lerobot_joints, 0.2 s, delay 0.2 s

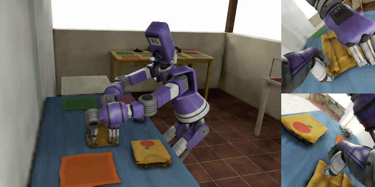R joints 106 -13 -86 56 88 -53 -24, 484 266 842, 0 0 -100, 4 100 0, 34, tips 15 23 124, 21 71 125, 4 71 125, -13 72 122. L joints 107 39 -82 43 124 -80 -91, 606 262 842, 0 -5 -100, -4 100 -5, 34, tips 15 -22 124, 21 -72 125, 4 -71 125, -12 -72 122. Torso joints 370. Base. Camera 721 1536 1560, -27 -91 -32, -96 27 5
{"right_j1.pos": 105.7, "right_j2.pos": -12.5, "right_j3.pos": -86.1, "right_j4.pos": 56.5, "right_j5.pos": 87.9, "right_j6.pos": -53.3, "right_j7.pos": -23.7, "right_grip.pos": 35, "right_thumb_x.pos": 14.6, "right_thumb_y.pos": 22.5, "right_thumb_z.pos": 124.3, "right_index_x.pos": 21.0, "right_index_y.pos": 71.0, "right_index_z.pos": 125.4, "right_middle_x.pos": 4.3, "right_middle_y.pos": 71.5, "right_middle_z.pos": 125.3, "right_ring_x.pos": -12.8, "right_ring_y.pos": 72.2, "right_ring_z.pos": 121.6, "left_j1.pos": 107.1, "left_j2.pos": 39.1, "left_j3.pos": -81.9, "left_j4.pos": 43.3, "left_j5.pos": 123.7, "left_j6.pos": -80.0, "left_j7.pos": -90.8, "left_grip.pos": 35, "left_thumb_x.pos": 14.6, "left_thumb_y.pos": -22.4, "left_thumb_z.pos": 124.1, "left_index_x.pos": 21.0, "left_index_y.pos": -71.5, "left_index_z.pos": 125.1, "left_middle_x.pos": 3.9, "left_middle_y.pos": -71.3, "left_middle_z.pos": 125.2, "left_ring_x.pos": -12.5, "left_ring_y.pos": -71.7, "left_ring_z.pos": 121.8, "t1.pos": 369.6, "forward.pos": 0.0, "left.pos": 0.0, "turn_left.pos": 0.0}

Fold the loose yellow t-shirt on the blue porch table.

{"right_j1.pos": 103.9, "right_j2.pos": -12.6, "right_j3.pos": -86.5, "right_j4.pos": 55.6, "right_j5.pos": 87.2, "right_j6.pos": -52.1, "right_j7.pos": -25.6, "right_grip.pos": 35, "right_thumb_x.pos": 14.7, "right_thumb_y.pos": 22.8, "right_thumb_z.pos": 124.3, "right_index_x.pos": 21.0, "right_index_y.pos": 70.6, "right_index_z.pos": 125.4, "right_middle_x.pos": 4.3, "right_middle_y.pos": 71.0, "right_middle_z.pos": 125.2, "right_ring_x.pos": -12.8, "right_ring_y.pos": 71.8, "right_ring_z.pos": 121.6, "left_j1.pos": 105.4, "left_j2.pos": 38.7, "left_j3.pos": -81.4, "left_j4.pos": 42.3, "left_j5.pos": 123.4, "left_j6.pos": -79.2, "left_j7.pos": -92.2, "left_grip.pos": 36, "left_thumb_x.pos": 14.7, "left_thumb_y.pos": -22.7, "left_thumb_z.pos": 124.1, "left_index_x.pos": 21.0, "left_index_y.pos": -71.1, "left_index_z.pos": 125.1, "left_middle_x.pos": 3.9, "left_middle_y.pos": -71.4, "left_middle_z.pos": 125.1, "left_ring_x.pos": -12.5, "left_ring_y.pos": -71.7, "left_ring_z.pos": 121.8, "t1.pos": 369.6, "forward.pos": -0.3, "left.pos": 0.1, "turn_left.pos": 0.0}
